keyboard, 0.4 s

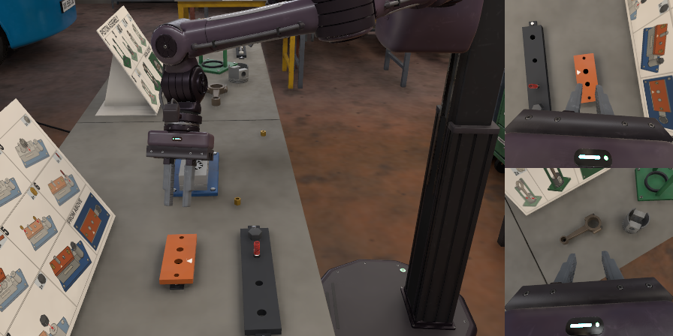R 6 376 1620, -50 84 22, 40 0 92, 45. L -132 461 766, -5 87 -49, -99 3 16, 22. Base. Camera 576, 0 46 89, 100 0 0

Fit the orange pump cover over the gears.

L> f37 s34 k4 q11 j2
